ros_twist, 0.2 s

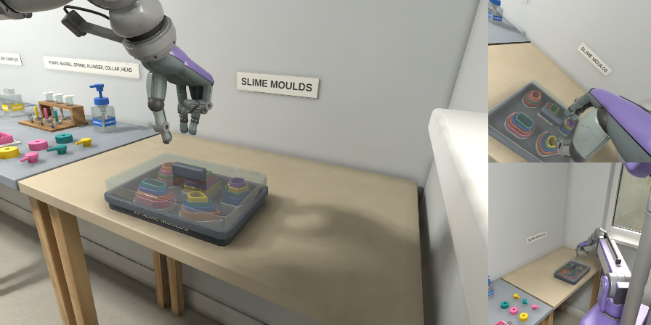R 480 -373 164, 1 -1 -100, 100 6 1, 40, tips 15 20 122, 24 75 123, 6 75 123, -8 31 77, -18 32 68. Base. Camera 132 -684 293, 82 44 -37, 49 -87 3

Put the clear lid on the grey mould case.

twist: {linear: {x: -0.028, y: -0.010, z: 0.020}, angular: {x: 0.00, y: 0.00, z: 0.00}}
gripper: {position: 0.040}
thumb: {thumb_x: 0.000, thumb_y: 0.000, thumb_z: 0.000}
index: {index_x: 0.000, index_y: 0.000, index_z: 0.000}
middle: {middle_x: 0.000, middle_y: 0.000, middle_z: 0.000}
ring: {ring_x: 0.000, ring_y: 0.000, ring_z: 0.000}
little: {little_x: 0.000, little_y: 0.000, little_z: 0.000}
cmd_vel: {linear: {x: 0.000, y: 0.000}, angular: {z: 0.00}}
